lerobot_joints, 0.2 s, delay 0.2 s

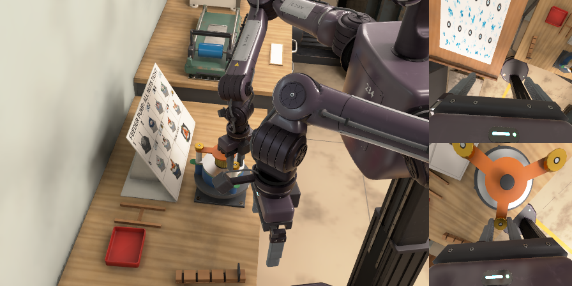R joints 90 57 -126 118 -58 -15 28, 351 -248 181, 0 0 -100, -89 -46 0, 28. L joints 161 49 -142 113 -84 40 135, 415 297 541, 0 0 -100, 0 -100 0, 110. Torso joints 926. Base. Camera 611 836 1245, -13 -74 -66, -99 14 4
{"right_j1.pos": 90.3, "right_j2.pos": 57.4, "right_j3.pos": -125.5, "right_j4.pos": 117.6, "right_j5.pos": -57.9, "right_j6.pos": -15.4, "right_j7.pos": 28.1, "right_grip.pos": 25, "left_j1.pos": 160.8, "left_j2.pos": 48.7, "left_j3.pos": -141.9, "left_j4.pos": 112.5, "left_j5.pos": -84.5, "left_j6.pos": 40.0, "left_j7.pos": 135.3, "left_grip.pos": 100, "t1.pos": 925.7, "forward.pos": 0.0, "left.pos": 0.0, "turn_left.pos": 0.0}

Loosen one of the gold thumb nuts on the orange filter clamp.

{"right_j1.pos": 90.6, "right_j2.pos": 57.1, "right_j3.pos": -125.8, "right_j4.pos": 117.7, "right_j5.pos": -58.0, "right_j6.pos": -15.3, "right_j7.pos": -21.9, "right_grip.pos": 0, "left_j1.pos": 161.0, "left_j2.pos": 48.7, "left_j3.pos": -142.1, "left_j4.pos": 112.6, "left_j5.pos": -84.4, "left_j6.pos": 40.1, "left_j7.pos": 135.3, "left_grip.pos": 100, "t1.pos": 925.4, "forward.pos": 0.0, "left.pos": 0.0, "turn_left.pos": 0.0}
